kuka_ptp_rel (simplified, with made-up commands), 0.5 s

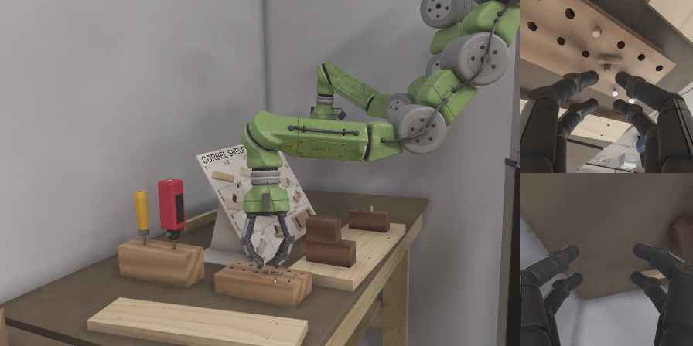R joints 40 -4 44 79 123 144 33, 422 -483 205, 11 -9 -99, 64 77 0, 58, tips 18 -37 147, 18 37 147, -18 37 147, -18 -37 146. L joints 5 21 7 69 128 119 138, 556 293 78, -2 20 -98, -100 -9 0, 17, tips 18 17 147, 18 -17 146, -18 -17 147, -18 16 147. Torso joints 827. Base. Camera 481 1224 420, 9 -98 -17, -100 -9 -4

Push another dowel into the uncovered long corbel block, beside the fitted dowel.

R: GRIP(57.5)
L: PTP_REL {A1 0.07, A2 0.30, A3 -0.87, A4 -0.73, A5 1.10, A6 -1.92, A7 1.27}
L: GRIP(17.5)
